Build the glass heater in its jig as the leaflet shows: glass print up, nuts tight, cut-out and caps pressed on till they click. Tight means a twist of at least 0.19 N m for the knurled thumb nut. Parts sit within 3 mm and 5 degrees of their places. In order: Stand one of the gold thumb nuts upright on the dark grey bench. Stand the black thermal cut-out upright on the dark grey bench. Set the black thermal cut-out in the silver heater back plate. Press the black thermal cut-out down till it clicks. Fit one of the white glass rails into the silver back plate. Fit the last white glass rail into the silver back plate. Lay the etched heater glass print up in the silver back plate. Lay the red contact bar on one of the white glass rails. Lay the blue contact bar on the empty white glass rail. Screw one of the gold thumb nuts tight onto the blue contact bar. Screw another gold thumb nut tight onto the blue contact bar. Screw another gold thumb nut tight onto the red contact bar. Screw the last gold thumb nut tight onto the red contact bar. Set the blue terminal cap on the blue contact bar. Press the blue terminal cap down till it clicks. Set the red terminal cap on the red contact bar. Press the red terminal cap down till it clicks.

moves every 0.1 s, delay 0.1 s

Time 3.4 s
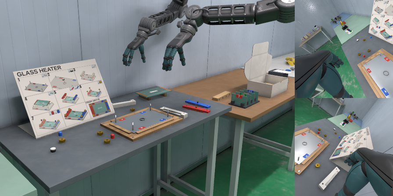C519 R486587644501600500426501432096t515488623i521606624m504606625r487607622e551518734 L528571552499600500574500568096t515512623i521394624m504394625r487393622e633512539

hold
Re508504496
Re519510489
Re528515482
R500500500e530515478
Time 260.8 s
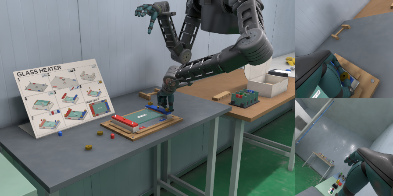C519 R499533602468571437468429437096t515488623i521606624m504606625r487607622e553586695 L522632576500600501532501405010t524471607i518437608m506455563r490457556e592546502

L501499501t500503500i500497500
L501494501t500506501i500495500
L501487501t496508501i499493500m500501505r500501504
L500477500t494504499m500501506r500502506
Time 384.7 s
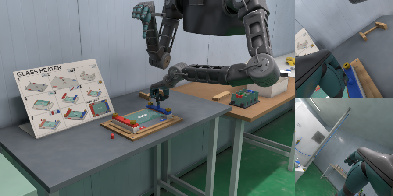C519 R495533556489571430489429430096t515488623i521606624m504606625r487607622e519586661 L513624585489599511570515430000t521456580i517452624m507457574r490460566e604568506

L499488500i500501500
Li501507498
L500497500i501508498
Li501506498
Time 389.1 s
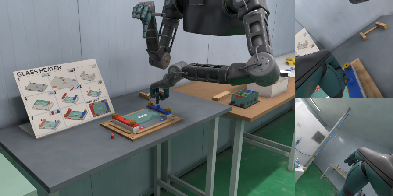C519 R495533557489571430489429430096t515488623i521606624m504606625r487607622e519586660 L513622584490599510570515430000t521456580i516445627m507457574r490460566e603566505

Li501507498
L500500500
hold
hold
L499504500
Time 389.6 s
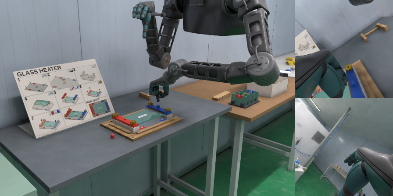C519 R495532556489570430489429430096t515488623i521606624m504606625r487607622e519586661 L513620584489599510570515430000t521456580i517452625m507457574r490460566e603566504

L499507500
L500508500
L500507500
L500507500
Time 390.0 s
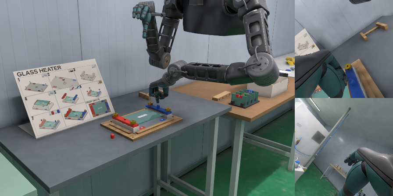C519 R495533557489571430489429430096t515488623i521606624m504606625r487607622e519586661 L512623584490599510570515430000t521456580i517452625m507457574r490460566e603567505

L500508500
L501509499
L502511498
L503515497
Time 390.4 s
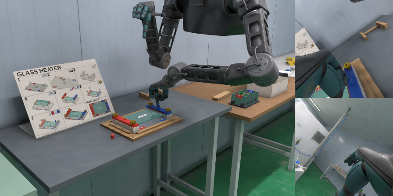C519 R495532556489570430489429430096t515488623i521606624m504606625r487607622e519585661 L512624585489599511570515430000t521456580i517453624m507457574r490460566e603567505

L504519497
L505523496
L506526495i499495502
L506526493
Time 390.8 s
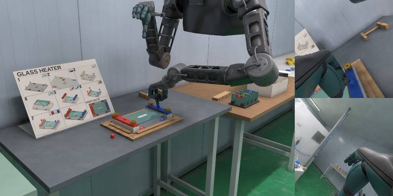C519 R495533556489570430489429430096t515488623i521606624m504606625r487607622e519585661 L511624585487598512570518430000t521456580i518457622m507457574r490460566e603567506

L506526492i498491503
L506526493i498491503
L507526495i499492503
L508526497i499492503
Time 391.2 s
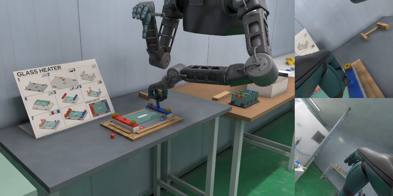C519 R495533556489570430489429430096t515488623i521606624m504606625r487607622e519586661 L511625585488598513570518430000t521457581i518458622m507457574r490460566e602567506

L510526497i498491503
L510526495
L509527493i498489504
Li498489503
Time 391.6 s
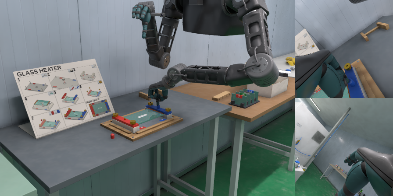C519 R495533556489570430489429430096t515488623i521606624m504606625r487607622e519586661 L511624585487598512570518430000t521457581i518457623m507457574r490460566e603567506

hold
Li498488504
Li498487504
L506525495i498488504
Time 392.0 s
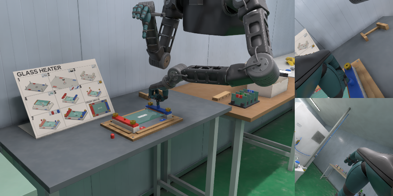C519 R495533556489570430489429430096t515488623i521606624m504606625r487607622e519586661 L511625585487598513570518430000t521457581i518456623m507457574r490460566e603567505

L505518496i497486504
L504510498i497484504
L503502498
L502496499i497485504
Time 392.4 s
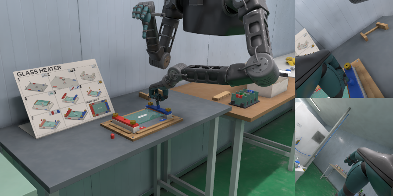C519 R495533556489571430489429430096t515488623i521606624m504606625r487607622e519586661 L512624585489599512570516430000t521456580i517453624m507457574r490460566e603567505

L500491500i497483504
L500488501i501504499
L500492500i502512497
Li502513497
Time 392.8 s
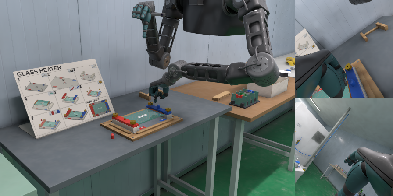C519 R495532557489570430489429430096t515488623i521606624m504606625r487607622e519586660 L512621584489599510570515430000t521456580i515438628m507457574r490460566e603566505

L500500500
hold
Li500502500
hold
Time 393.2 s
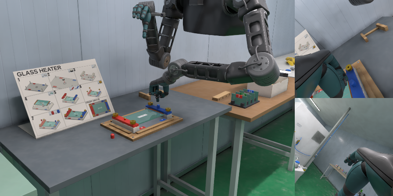C519 R495532556489570430489429430096t515488623i521606624m504606625r487607622e519586661 L513620584489599510570515430000t521456580i517451625m507457574r490460566e603566505

Lt500500503i500498501m500500501
Lt499502518i499483504m499499512
Lt497519538i500462504m498491532
Lt495542540i504455500m499462546
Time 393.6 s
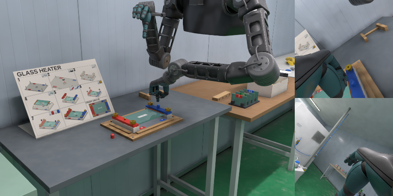C519 R495532556489570430489429430096t515488623i521606624m504606625r487607622e519586661 L513620584489599510570515430000t521456586i517447626m506457578r490460566e603566505

Lt495552523i505462496m501441536
Lt497537506i506475495m502454517
Lt499518498m501473502
Lt500507499m500489500
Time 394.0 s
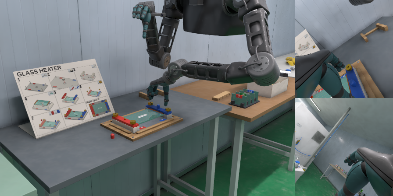C519 R495533556489571430489429430096t515488623i521606624m504606625r487607622e519586661 L513620584490599510570515430092t515508624i522400626m506402626r490460566e603566505

Lm500494500
hold
hold
L496496495500498500500t499488501i501510500m500511500
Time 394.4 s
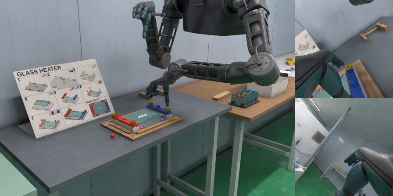C519 R495533556489571430489429430096t515488623i521606624m504606625r487607622e519586661 L513620584489599510570515430096t516512623i523398625m506394626r490460566e603566505

L490492489500496500500t500484501m500512500
L481491478501491499500t500485501i500509500m500511500
L473493469501486499500t500488500i500509499m500511500
L465496459500479498500t500487500i500510500m500512500
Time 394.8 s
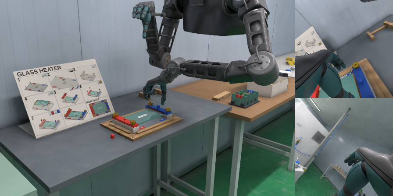C519 R495533557489571430489429430096t515488623i521606624m504606625r487607622e519586661 L507618578490599510576514437073t515496624i524408626m506407626r490460566e602565504

L460498454500473497500t500487500i500510500m500512500
L458499451500468496500t500489500i500512500m500512500
L457500450500466496500t500491500i500512500m500512500
L457500450499465495500t500491500i500512500m500512500
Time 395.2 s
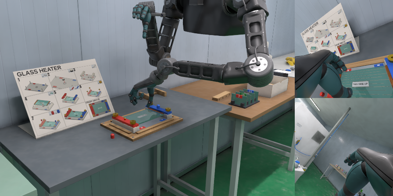C519 R495533556489571430489429430096t515488623i521606624m504606625r487607622e519586661 L491617559491599507595510471043t515481625i524423626m506422626r490460566e600567506

L457501450498465495500t501491498i500505499m500505498
L457503451498468496500t500498500i500504500m500504500e466507517
L459508453498471496500t500493499i499506499m500505499e464503516
L466515460497477497500t501480494i499513497m500512497r500499498
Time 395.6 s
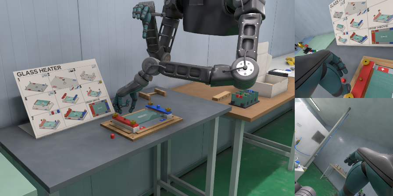C519 R495533557489571430489429430096t515488623i521606624m504606625r487607622e519586661 L474618539496600503599503516027t516473624i524432625m506431625r490460566e589572513

L474521471498483498500t500495499i500503499m500503499r500499500
L486522484498490498500t499507502i501495501m500497501r500500501
L494518492498494499500
L498511498
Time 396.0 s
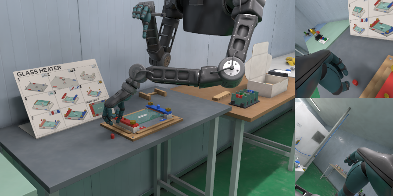C519 R495533556489571430489429430096t515488623i521606624m504606625r487607622e519586661 L465625529500600500593500537019t515469624i524435625m506435624r490460566e578573519

hold
hold
hold
L497507501501500500500
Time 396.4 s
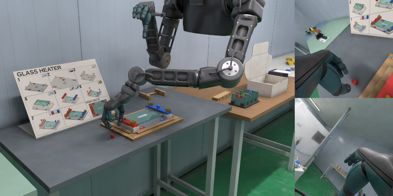C519 R495533556489570430489429430096t515488623i521606624m504606625r487607622e519586661 L464627528499600499592501539025t514473625i524433625m506433625r490460566e577573521

L494514503
L493521503
L495523502
L499522501
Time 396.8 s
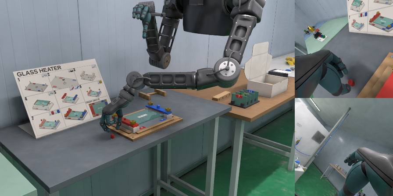C519 R495533557489571430489429430096t515488623i521606624m504606625r487607622e519586661 L462635529500600500592500539025t514473625i524433625m506433625r490460566e575574524

L500518501
L500511500
hold
hold
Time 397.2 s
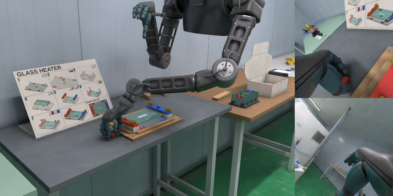C519 R495533557489571430489429430096t515488623i521606624m504606625r487607622e519586661 L462639530499600500592500538025t514473625i524433625m506433625r490460566e574574525

hold
Lt501494500i500505500m500504500
hold
Lt500494500i500505500m500504500
Lt500495500i500505500m500504500
